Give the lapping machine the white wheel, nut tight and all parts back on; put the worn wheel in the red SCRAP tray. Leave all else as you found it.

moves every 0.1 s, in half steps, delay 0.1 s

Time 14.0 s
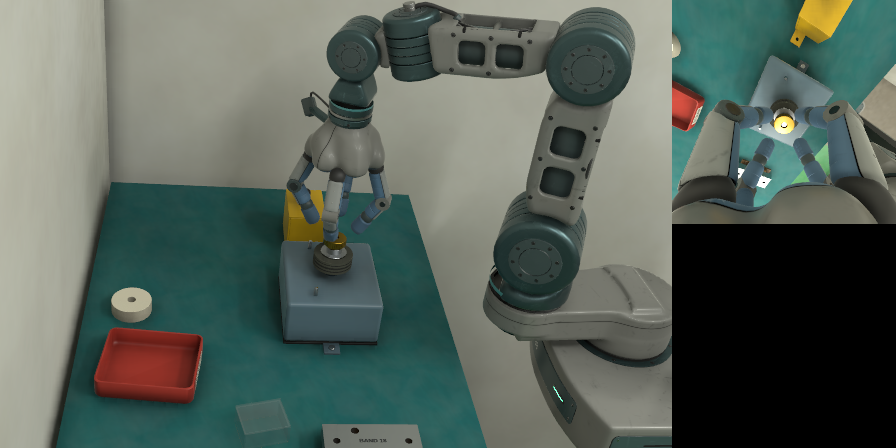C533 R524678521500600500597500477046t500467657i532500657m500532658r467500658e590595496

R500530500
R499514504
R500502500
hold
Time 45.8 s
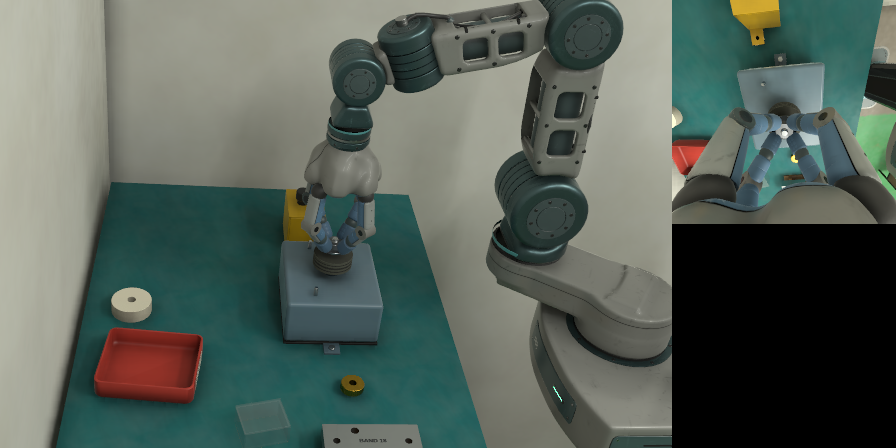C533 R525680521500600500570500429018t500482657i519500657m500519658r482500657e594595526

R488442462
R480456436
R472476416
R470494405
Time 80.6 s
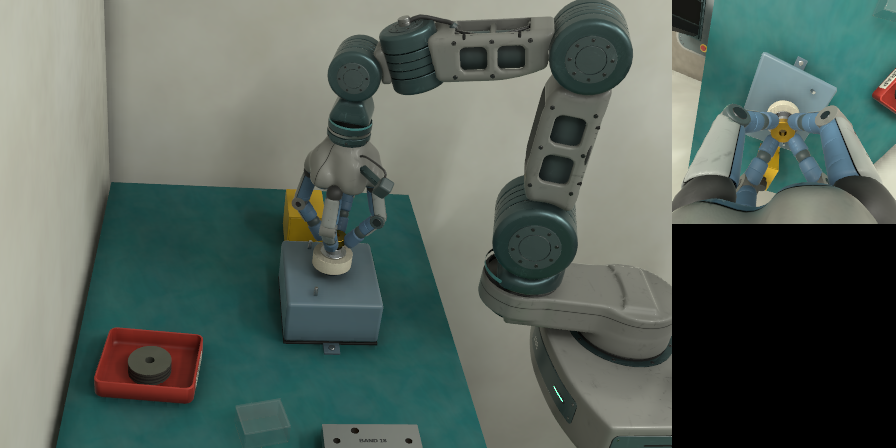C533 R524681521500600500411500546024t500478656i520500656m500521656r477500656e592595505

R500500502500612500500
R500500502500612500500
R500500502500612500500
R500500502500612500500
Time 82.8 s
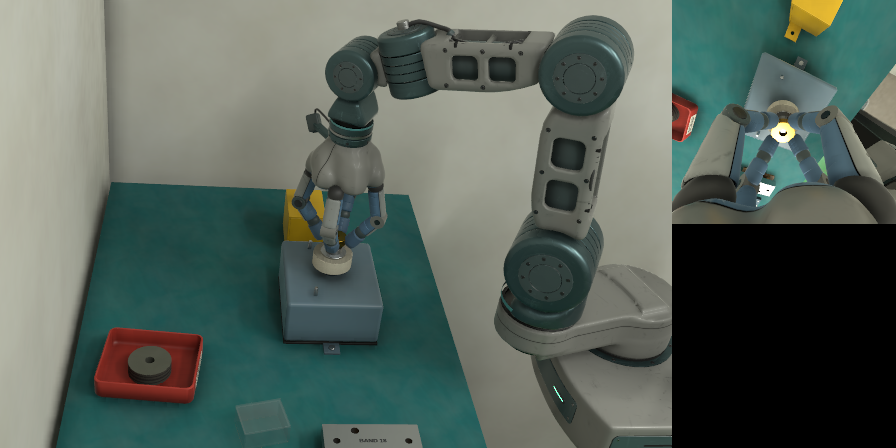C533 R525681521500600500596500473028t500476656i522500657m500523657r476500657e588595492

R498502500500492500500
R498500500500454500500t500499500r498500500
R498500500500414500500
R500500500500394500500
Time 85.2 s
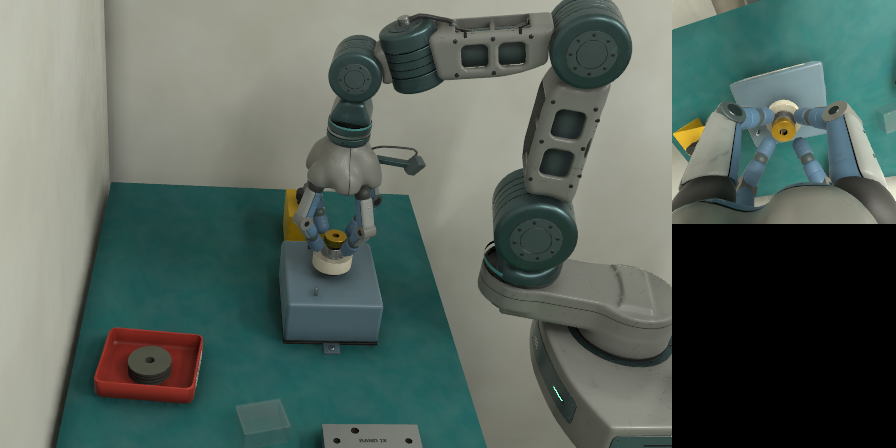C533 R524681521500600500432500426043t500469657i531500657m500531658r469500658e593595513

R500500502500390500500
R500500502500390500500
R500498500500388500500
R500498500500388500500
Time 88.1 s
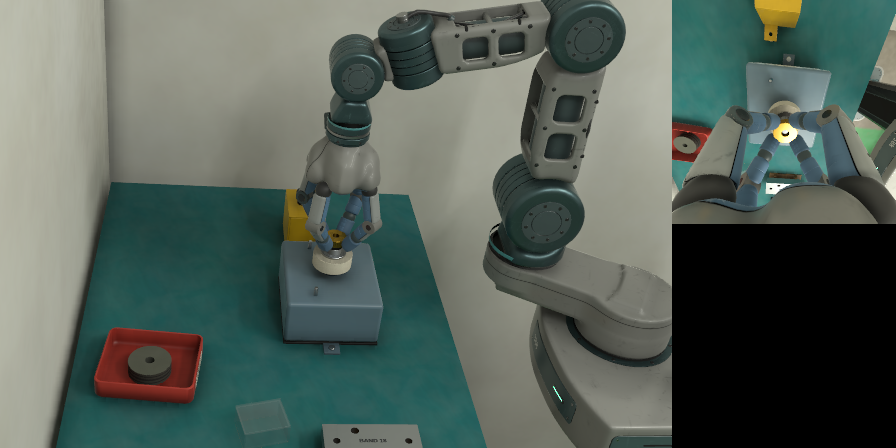C533 R524681521500600500569500428025t500480656i522500657m500524657r479500657e593595522

R500498498502612500500t500528482i458500469m500454466r545500466
R500498498500612500500
R500498498500612500500i458500468
R500498498500612500500
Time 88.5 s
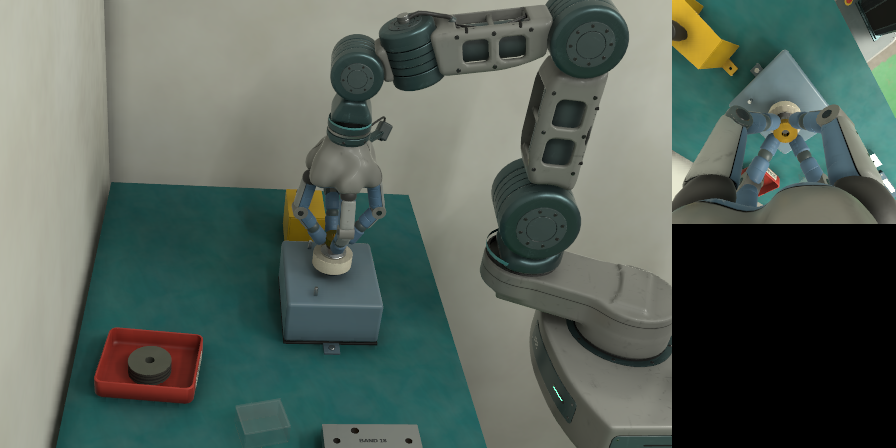C533 R524681521500600499495499400025t500480656i522500657m500524657r479500657e594595518

R499498496502610500500
R499498496502610498500
R498498498500612500500
R497498497500612500500
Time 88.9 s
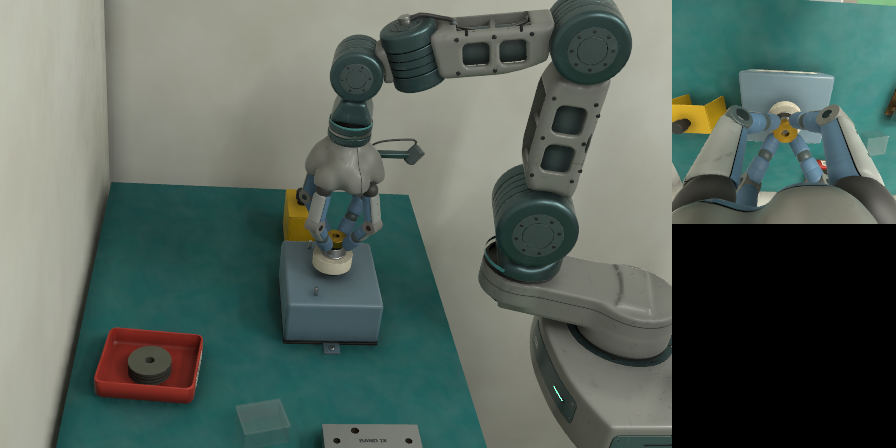C533 R525681521500600500424500435025t500480656i522500657m500524657r479500657e593595513

R497498497500610500500
R495498497500610500500
R495498497502612500500i458501468r544501467
R494498499502612500500
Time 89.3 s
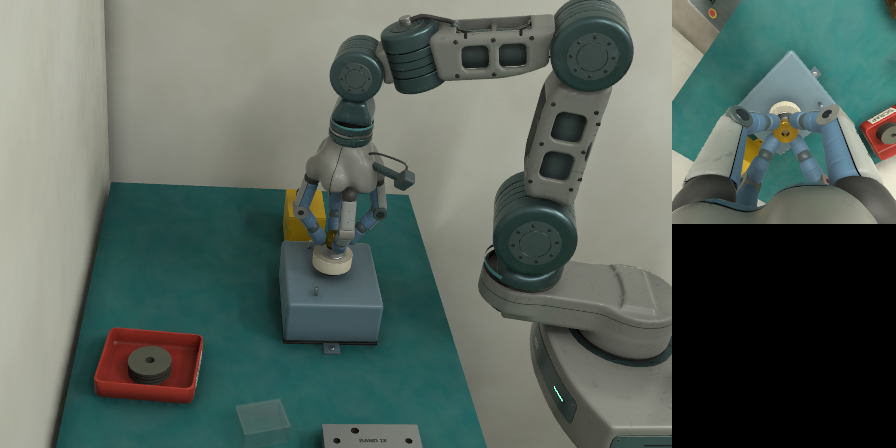C533 R525681521500600500400500509025t500480656i522500657m500524657r479500657e593595508

R494498499500612500500
R494498501500612500500i458501468r544501467
R494498501500612500500i458501468m500454465r544501466
R494498501500612500500t500527483i458501468r544501466
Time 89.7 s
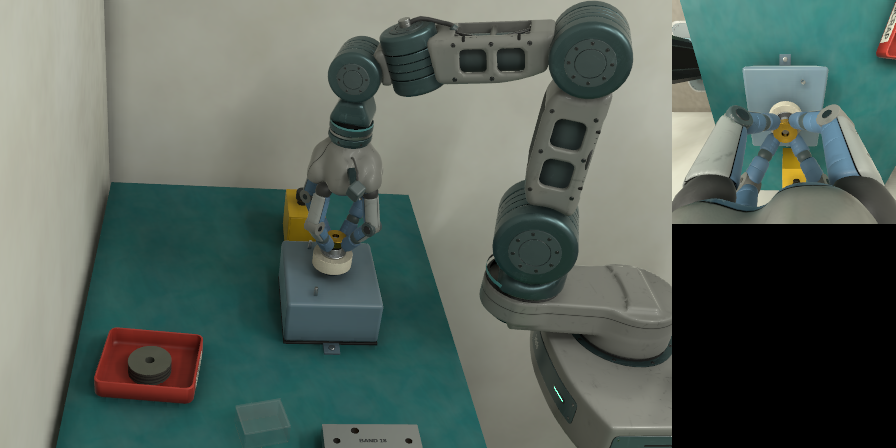C533 R525681521500600500446500584025t500480656i522500656m500524657r479500657e591595503

R495498503500610500500i458501468m500454466r544501466
R495498503502612500500i458501468r544501466
R495498503502612502500i458501467r544501466
R497498503500612502500i458502467r544502466
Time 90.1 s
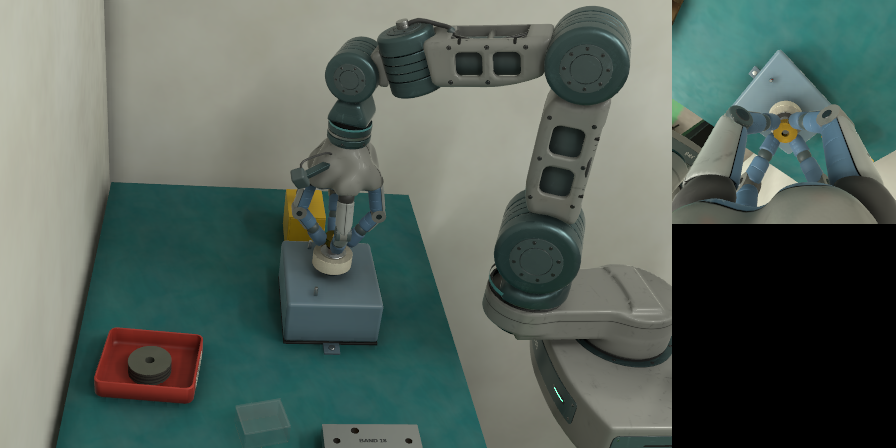C533 R525681520500600500514500599025t500480656i522500656m500524657r479500657e590595498

R497498503500612502500i458502468r544502466
R497498503500612500500i458502467m500454465r544502466
R499498504500612500500i458502468m500454466r544502466
R499498504500612500500i458502467r544502466
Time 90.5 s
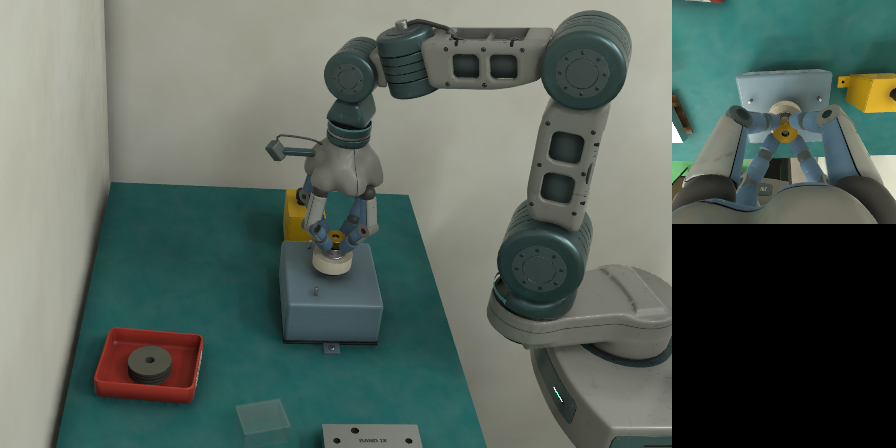C533 R524681520500600500581500559025t500480656i522500656m500524657r479500657e588595495

R500498502502612500500i458502467r544502466
R502498502502612500500i458502467r544502466
R502498502502606500500i458502467r544502466
R502498502500568500500i458502467m500454465r544502466
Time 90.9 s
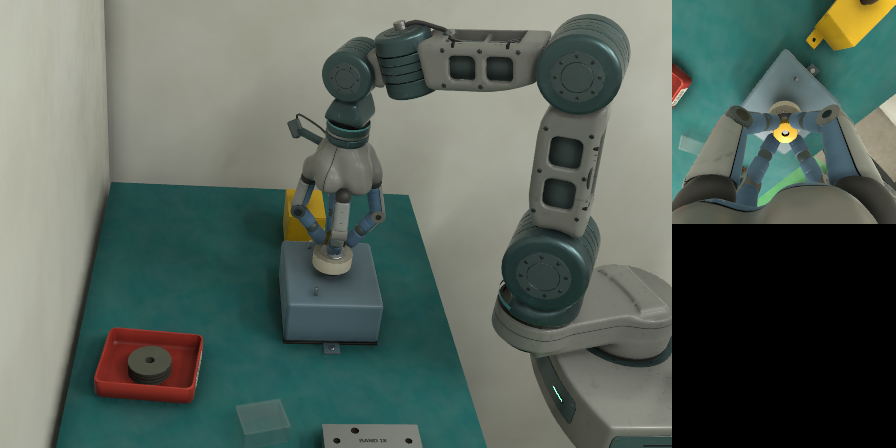C533 R524681521500600500599500483025t500480656i522500656m500524657r479500657e587596492

R502498500i458502467r544502466
Ri458502467r544502466
R502498500502500502500i458502467r544502466
Ri458502467r544502466
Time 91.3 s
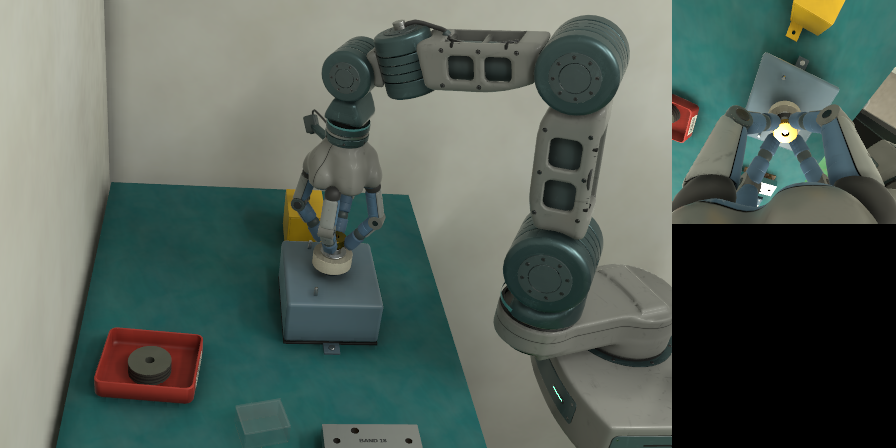C533 R524681521500600500596500472025t500480656i522500656m500524657r479500657e587596492

Ri458502467r544502466
Rt500514493i476502486m500474486r525502486
R502498500500498500500t500501500i499500500m500501500r499500500
Rt500498500i502500500m500502500r498500500
Rt500496500i504500500m500504500r496500500
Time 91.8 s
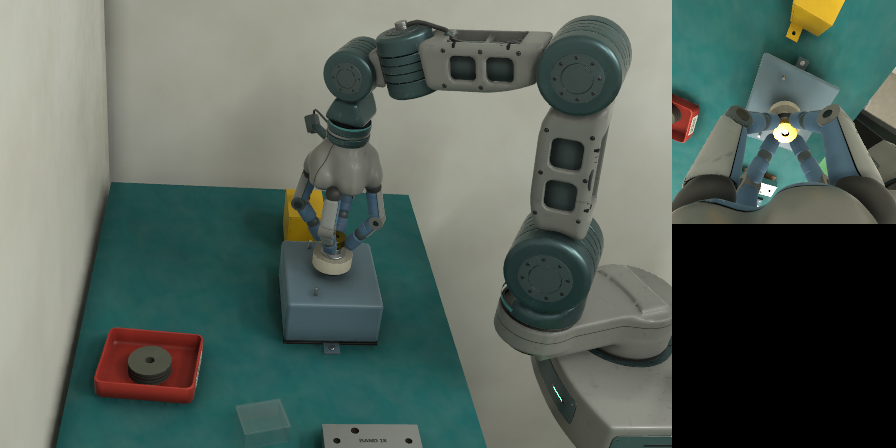C533 R524681521500600500596500472029t500478657i524500657m500526658r476500658e587596492

Rt500493500i507500500m500506500r492500500
Rt500492500i508500500r492500499
R500500500500476500500i504500501m500503500r494500500
R500500500500434500500t500497501r498500500
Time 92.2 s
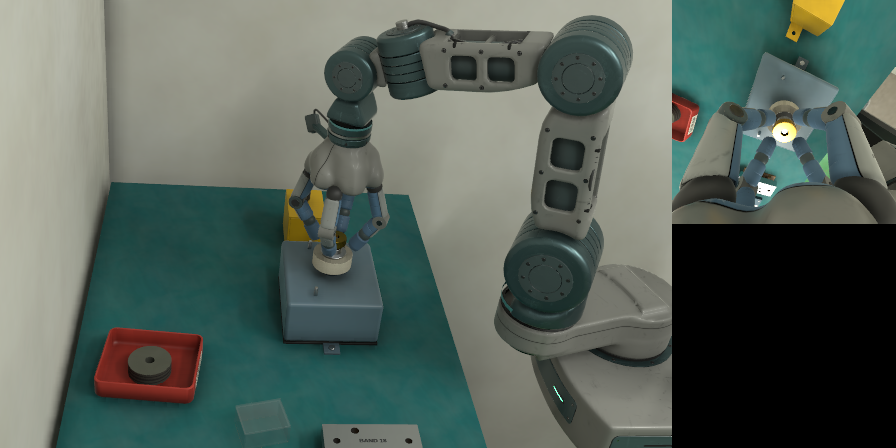C533 R524681521500600500598500478042t500470657i531500657m500531658r469500657e588595492

R500500500500402500500
R500500500500390500500
R500500500500388500500
R500500500500388500500
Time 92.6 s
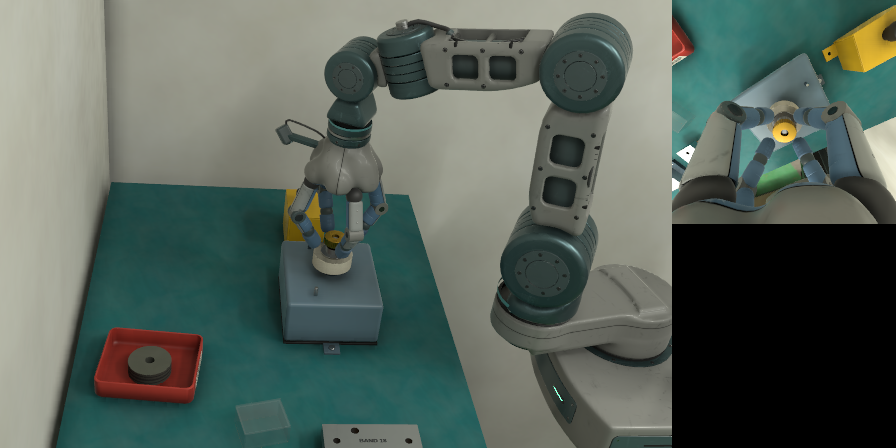C533 R524681521500600500586500550043t500469658i531500658m500531658r469500658e588595494

R500500500500388500500
R500498500500388500500
R500500502500388500500
R500500502498388500500
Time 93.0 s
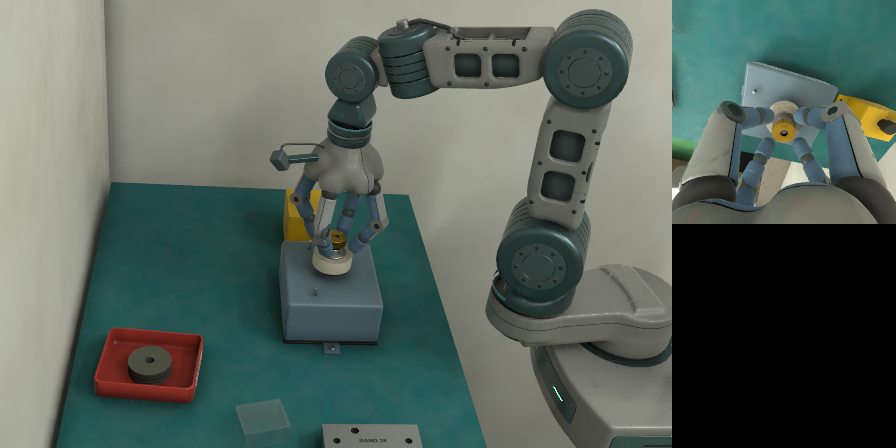C533 R524681521500600500523500597043t500469658i531500658m500531658r469500658e590595497

R500500500498388500500
R500500500500388500500
R500500500500388500500
R500500500500390500500e508500528
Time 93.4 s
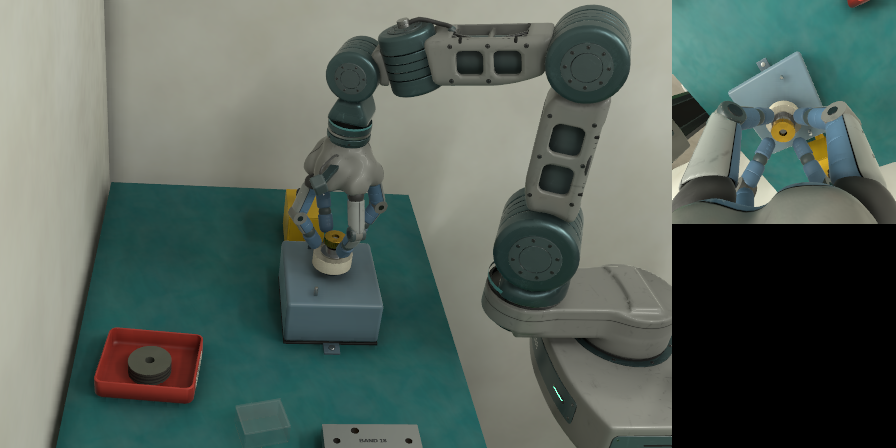C533 R524681521500600500445500583043t500469658i531500658m500531658r469500658e591595501

R500500500500390500500
R500500500500388500500
R500500500500388500500
R500500500500388500500
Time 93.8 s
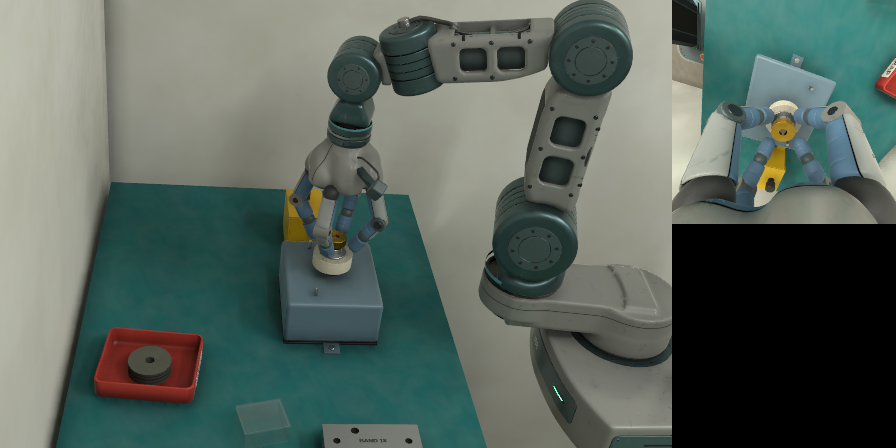C533 R524681521500600500402500518043t500469658i531500658m500531658r469500658e592595507

R500500502500390500500
R500500500500390498500
R500500500500388498500
R500500500498388500500
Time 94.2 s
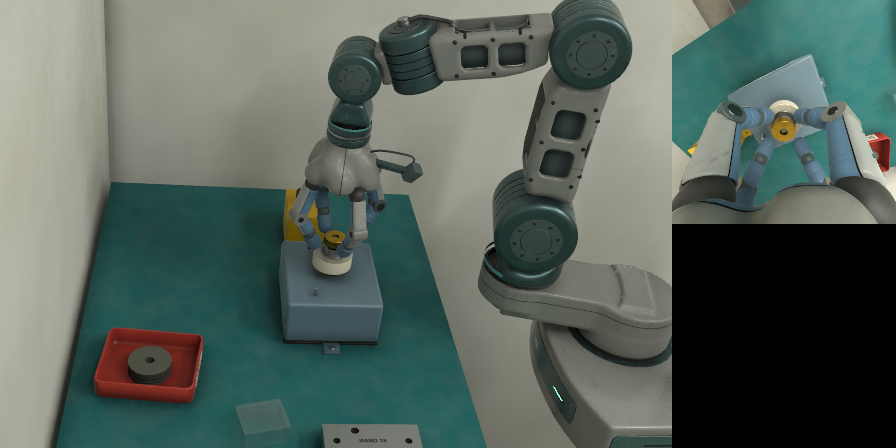C533 R524681521500600500419500441043t500469658i531500658m500531658r469500658e593595512

R502500500498388500500
R500500500500390500500
R500500500500390500500
R500498500500388500500
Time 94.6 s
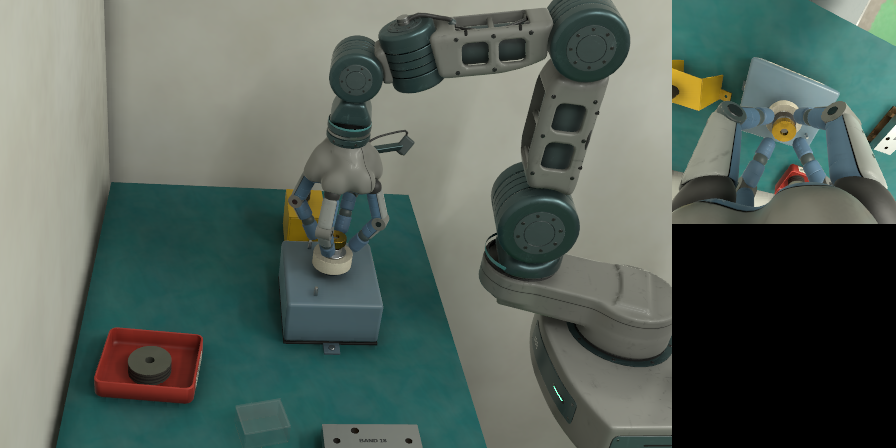C533 R524681521500600500487500401043t500469658i531500658m500531658r469500658e593595517

R500498502500388500500
R500500500500388500500
R500500500500388500500
R500500500498390500500
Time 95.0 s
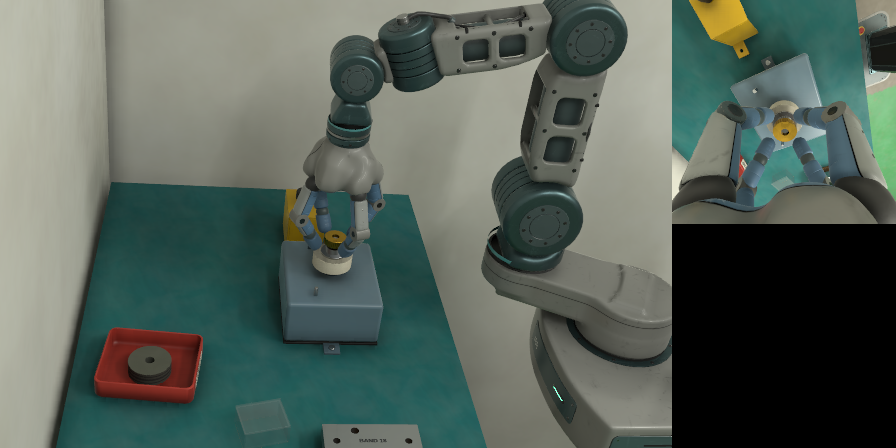C533 R524681521500600501563500422043t500469658i531500658m500531658r469500658e593595522

R500500500498390500500
R500500500500388502500
R502500500500412502500
R502500500500456500500
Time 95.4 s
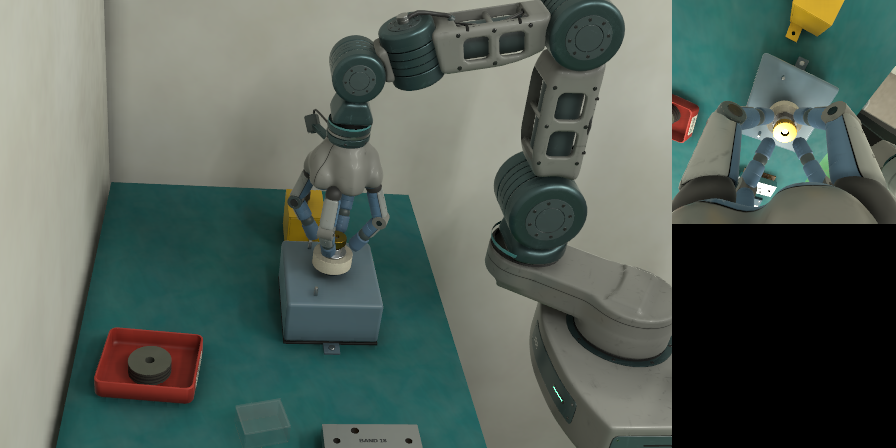C533 R525681521500600500599500486043t500469658i531500658m500531658r469500658e594595526

hold
hold
hold
Rt500506500i494500500m500494500r506500500
R500500500500500500500
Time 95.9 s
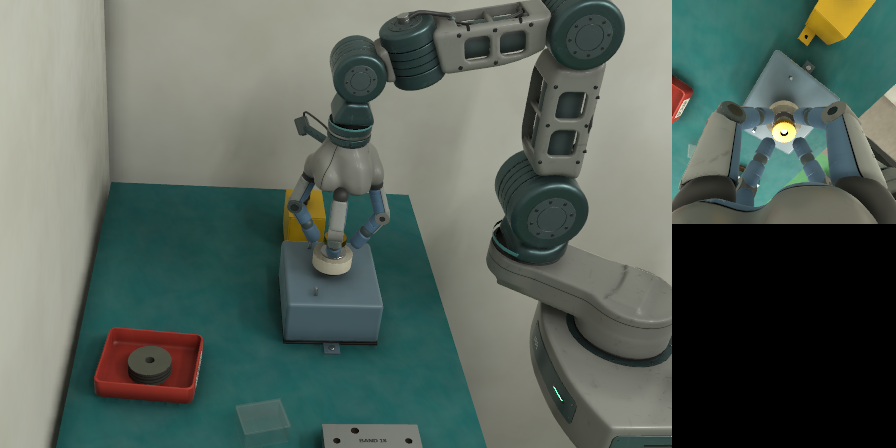C533 R525681521500600500600500491043t500469658i531500658m500531658r469500658e593595526

Rt500506500i494500500m500494500r506500500
Rt500506500i494500500m500494500r506500500
Rt500506500i494500500m500494500r506500500
Rt500503500i494500500m500497500r506500500
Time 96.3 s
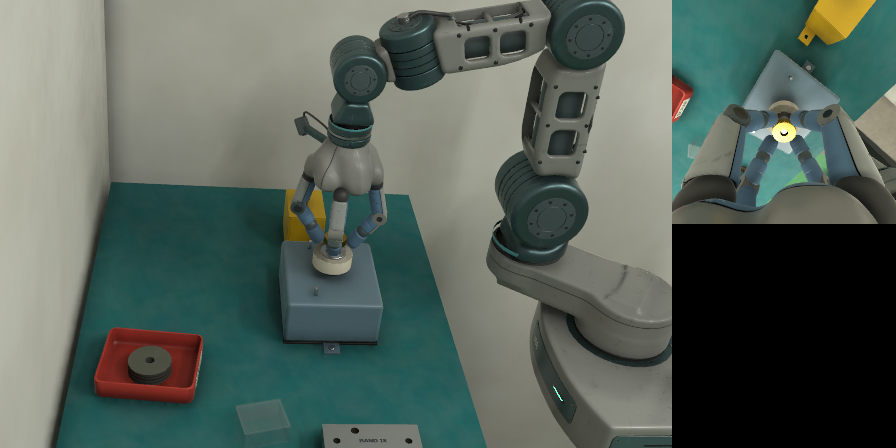C533 R525681521500600500600500491029t500477658i524500658m500524658r476500658e594595526

Rt500507496i490500495m500489495r510500495
R500500500t500519489i472500483m500471483r528500483
Rt500529481i459500469m500458469r541500469
R500498500500506500500t500530480i456500466m500456466r544500466
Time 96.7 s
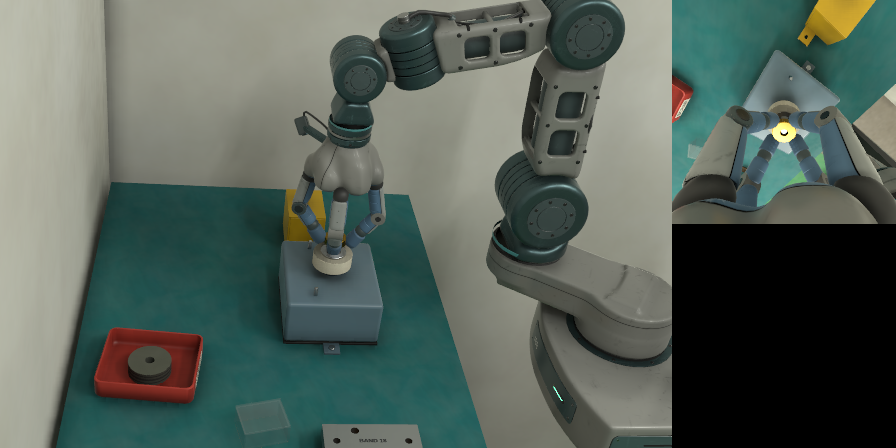C533 R525681521500600500600500491025t500479657i522500658m500522658r478500657e593595526

R500498500500544500500t500529481r543500467
R500498500500584500500
R500498500500606500500
R500498500500610500500
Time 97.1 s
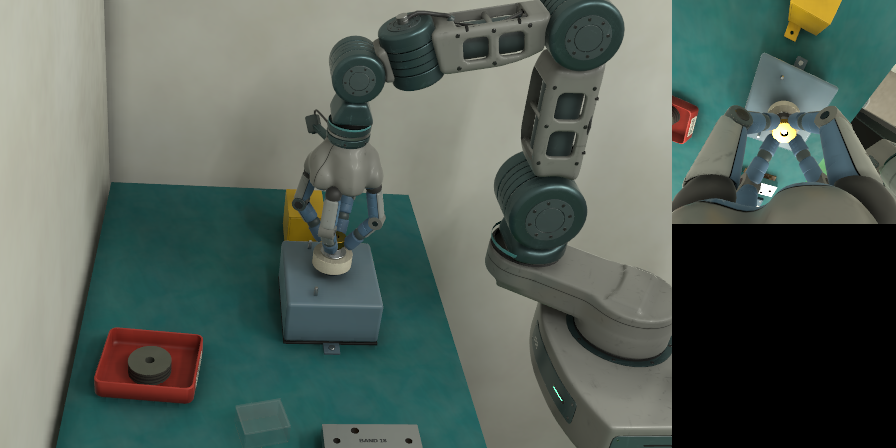C533 R525681521501600500588500453024t500479656i521500657m500522657r478500657e593595524

R500498500502610500500
R498498500502610500500
R498498500502610500500
R498498500500610500500
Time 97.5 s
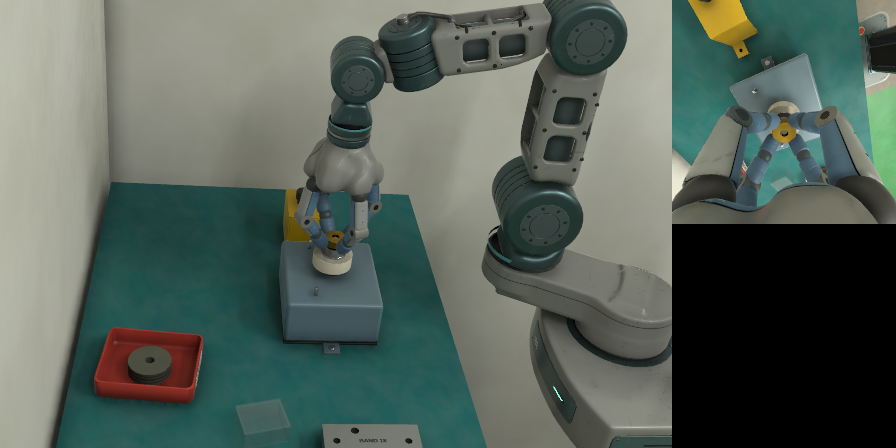C533 R525682521501600500528500404024t500479656i521500657m500522657r478500657e593595520

R498498500500610500500
R498498500502610500500
R498498500502610500500
R498498500502610500500
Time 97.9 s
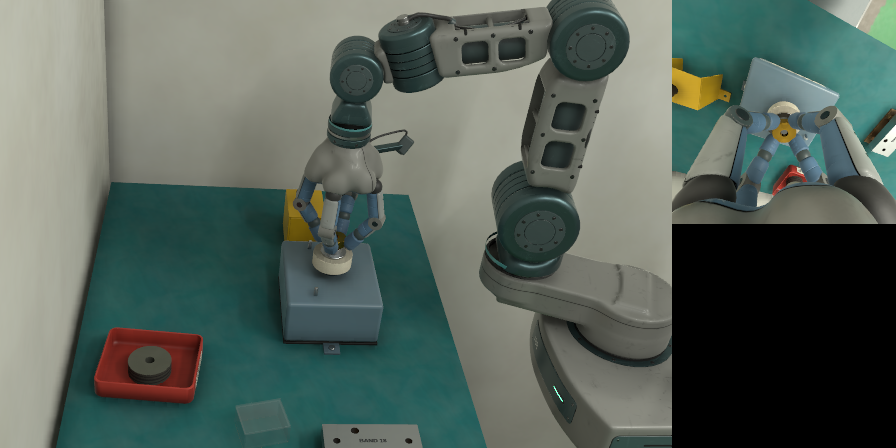C533 R525682521500600500451500413024t500479656i521500657m500522657r478500657e593595515

R498498500500610500500
R498498500500610500500
R498498500500610500500
R496498501502608500500
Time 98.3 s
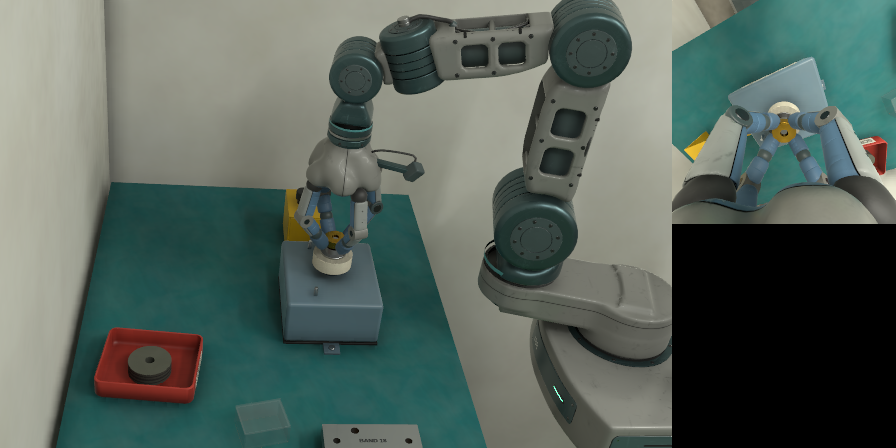C533 R525682521500600499403500474024t500479656i521500657m500522657r478500657e593595510

R496498501502608500500
R498498502500610500500
R498498502500610500500
R498498502500610500500
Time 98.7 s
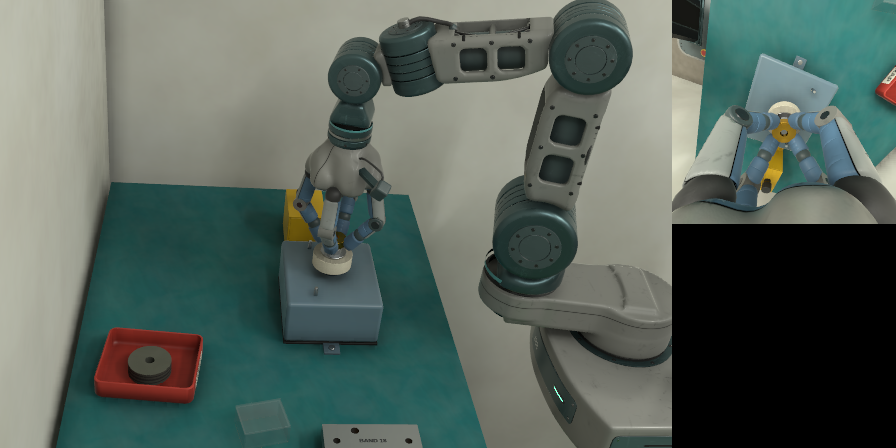C533 R525682521500600500419500559024t500479656i521500657m500522657r478500657e592595505

R498498502500610500500
R498498502500610500500
R498498502500610500500
R498498502502610500500
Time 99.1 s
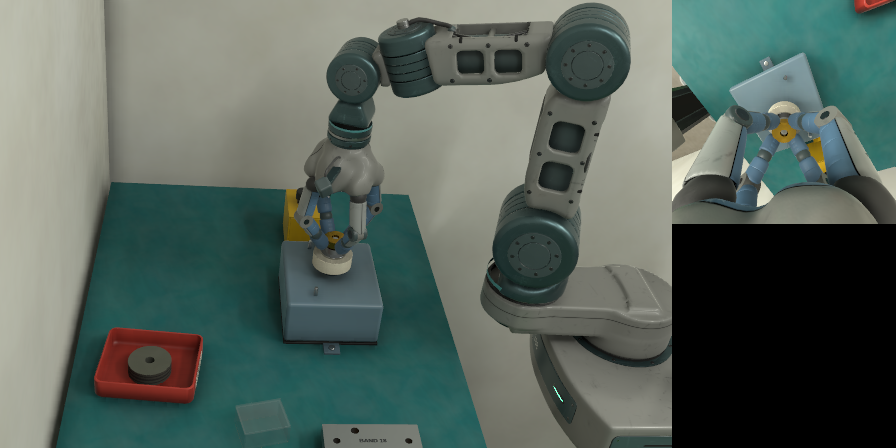C533 R525682521500600500475500597024t500479656i521500657m500522657r478500657e590595500

R498498502502610500500t500528482i457500466
R498498502500610500500
R500498502500610500500
R500498500500610500500
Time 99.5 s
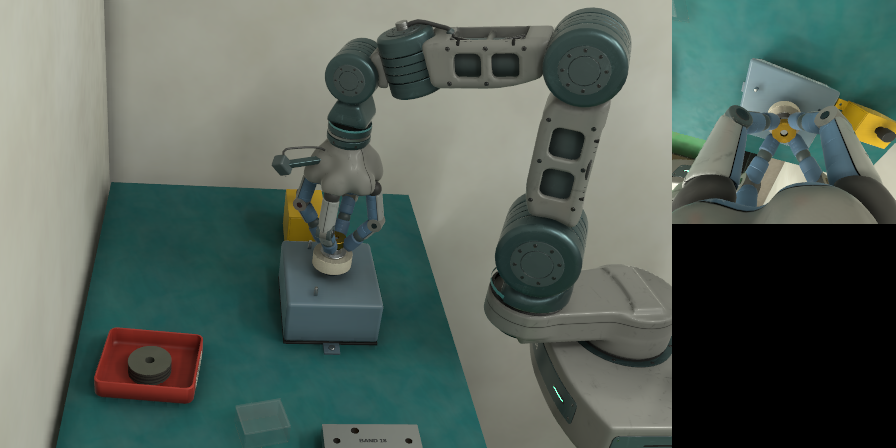C533 R525682521500600500552500585024t500479656i521500657m500522657r478500657e589595497

R500498500500610500500
R500498500500606500500
R500498500502588500500
R500498500502568500500
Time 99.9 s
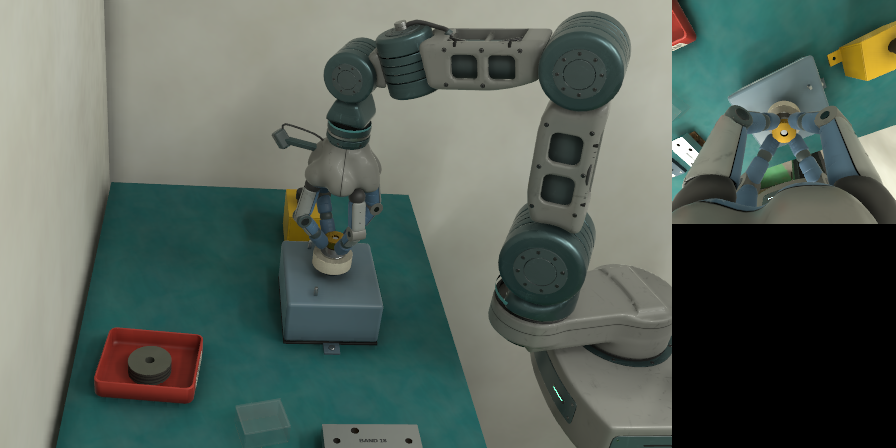C533 R525682521500600500597500526024t500479656i521500657m500522657r478500657e588595494

R500498500500558500500
R500498498500556500500
R503498495500536500500t500524486i460500468m500454465r546500465
Ri460501469r547501464
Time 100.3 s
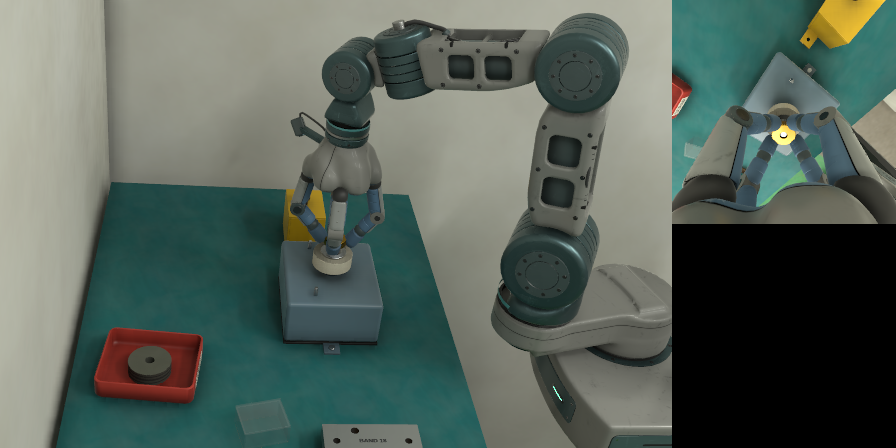C533 R524682522500600500599500487024t500481655i519500656m500524658r476500658e587595493

R501498496500504500500i459501468m500453464
hold
hold
R501498496500514500500
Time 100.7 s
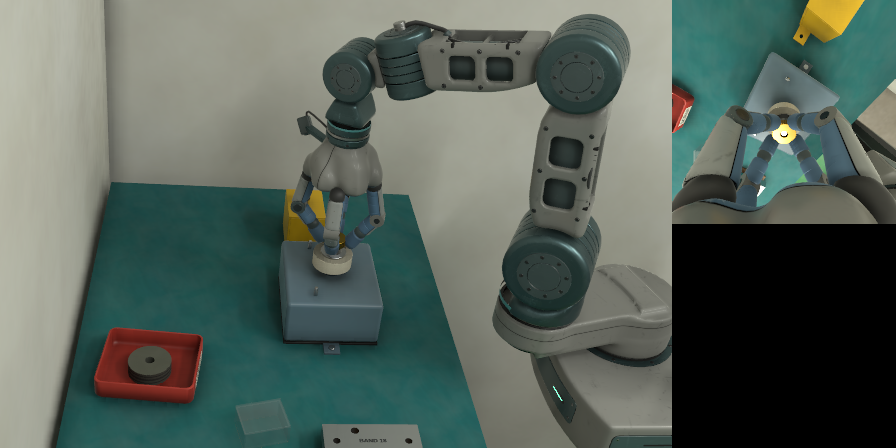C533 R524682521500600501599500484024t500481655i520500657m500523658r477500657e587595493

R501498496500526500500
R501498496500522500500i459501468m499454464r545501464
Ri458501467m499454464r545501464
Ri458501467m499454464r545501465
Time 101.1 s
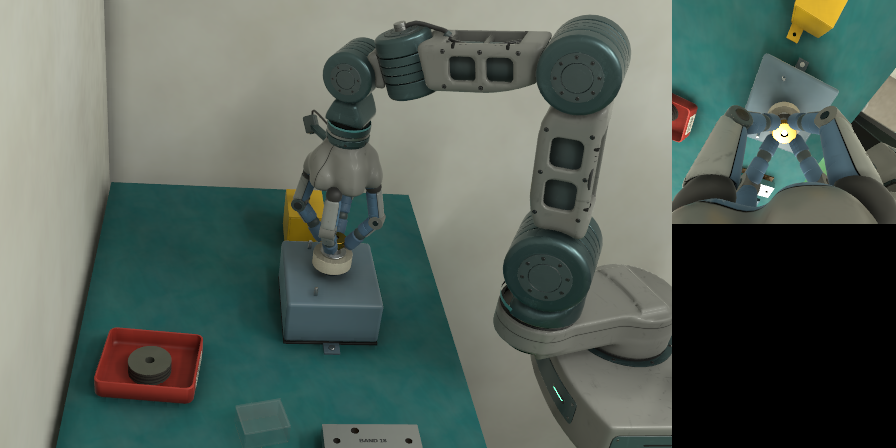C533 R524682521500600501596500473024t500480656i520500657m500523657r477500657e587596492

Ri458502467m499454464r545502465
Ri458502467m499454464r545502465
Rt500513494i476501487m499474486r526501486
Rt500499500i499500500m500499500r500500499
Rt500498500i502500500m500502500r498500500
Rt500496500i504500500m500504500r496500500
Rt500493500i508500499m500506499r493500500
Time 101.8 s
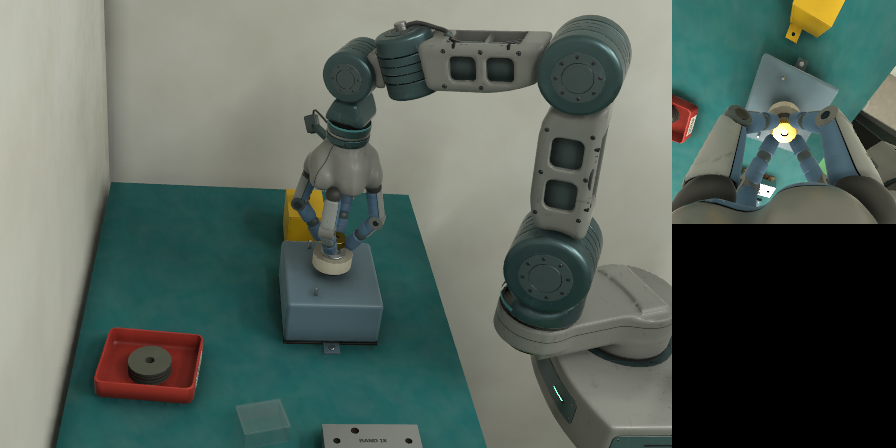C533 R524681521500600501596500472029t500478656i523500658m500526658r475500657e587595492

Rt500491501i508500499m500507499
R500500500498476500500t500494501i506500500m500504500
R500500500498434500500
R500500500500402500500
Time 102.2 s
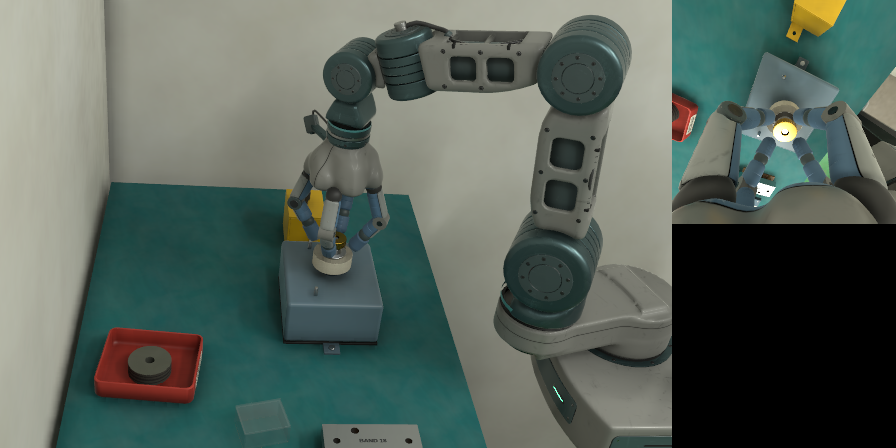C533 R524681521500600500599500484043t500469657i531500657m500532657r469500658e587595493

R502500502500392502500
R500500502500390502500
R500500502500390500500
R500500500500414500500
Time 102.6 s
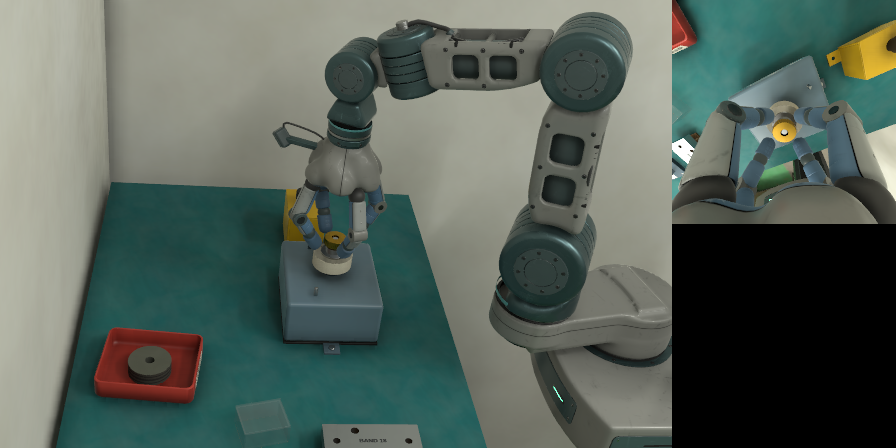C533 R524682521500600500582500558043t500469657i531500657m500532658r469500658e589595495

R500500500500456500500
hold
R500500500
hold
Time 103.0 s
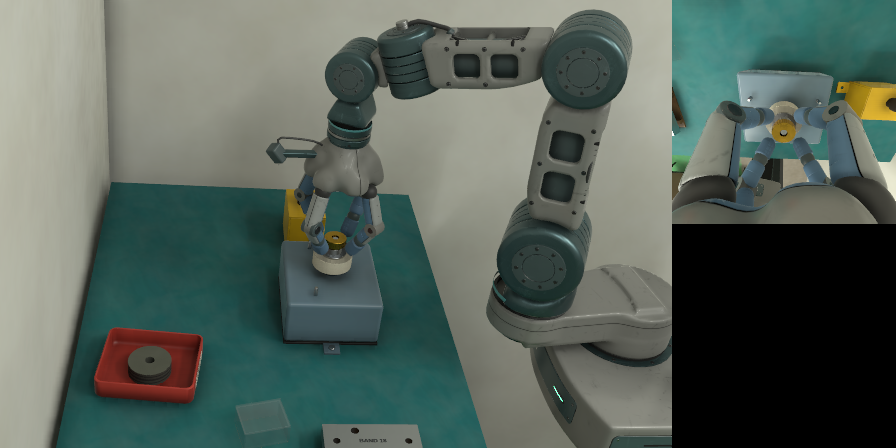C533 R524682521500600500561500579043t500469657i531500657m500532658r469500658e589595496

Rt500504500i495500500m500494500r505500500
hold
Rt500504500m500494500r505500500
Rt500504500i495500500m500494500r505500500
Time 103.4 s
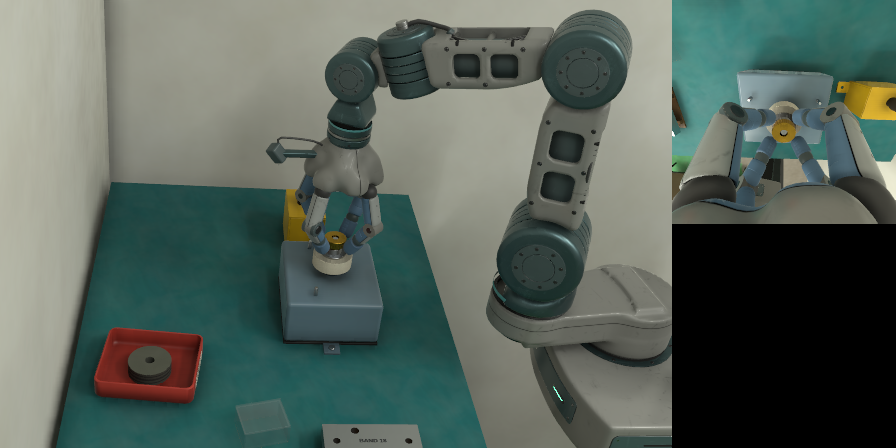C533 R524682521500600500561500579034t500473657i527500657m500526658r473500658e589595496

Rt500504500i495500500m500494500r505500500
Rt500504500i495500500m500497500r505500500
Rt500504500i495500500m500500499r500500499
Rt500501500i499500500m500496499r503500499
Rt500511494i482500491m500478489r520500490
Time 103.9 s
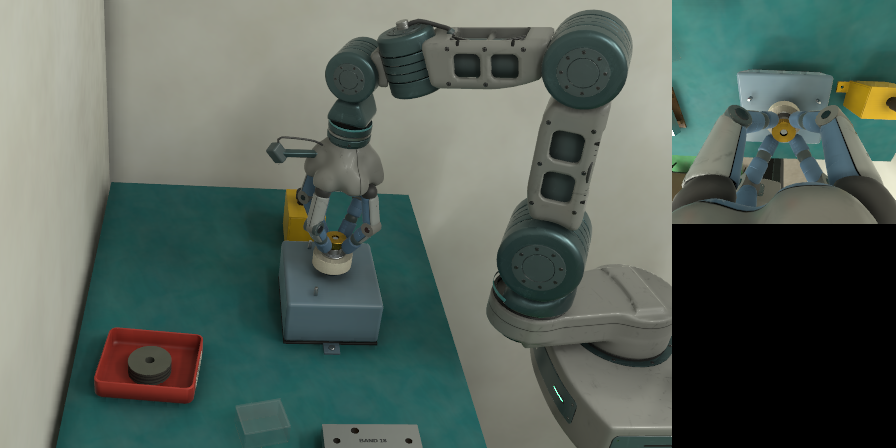C533 R524681521500600500561500579028t500477658i523500658m500524658r475500658e589595496

Rt500520489i469500481m500465480r534500481
R500500500500506500500t500521488i467500479m500464478r535500479
R500498500500544500500i469500480
R500498500500580500500
R500498500500584500500t500523487i465500476m500462474r537500475
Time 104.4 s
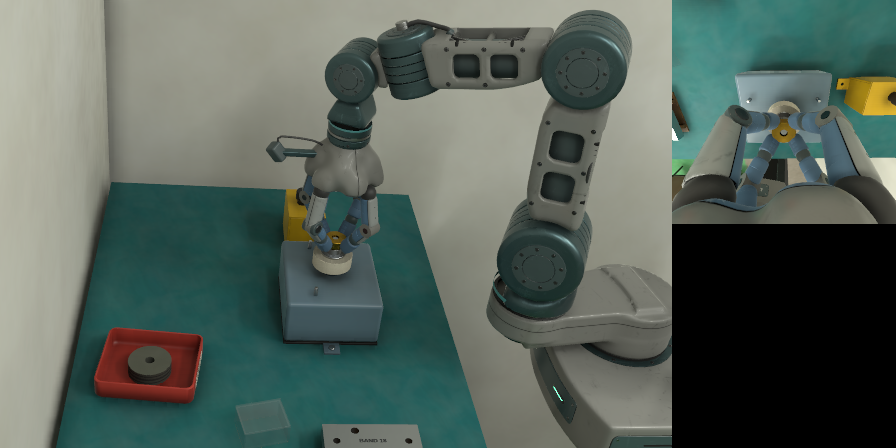C533 R525682521500600500576500565025t500479656i521500657m500522658r478500657e589595495

R500500500500570500500t500525485i461500472m500457469r541500471
R500500498500560500500t500527483i458500468m500454464r545500466
R500500500500554500500
R500500500500536500500
